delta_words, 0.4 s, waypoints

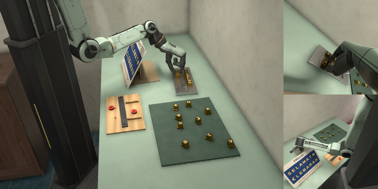R 124 715 1240, 4 98 -17, 100 -5 -5, 4, tips 19 40 148, 21 73 150, 8 54 76, -14 51 68. Base. Camera 757, -5 56 83, 100 8 0

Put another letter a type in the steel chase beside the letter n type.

R right 1 down 3 away 2 tipleft 2 close 4t501509498i501491498m500500500r500500500 B500500500
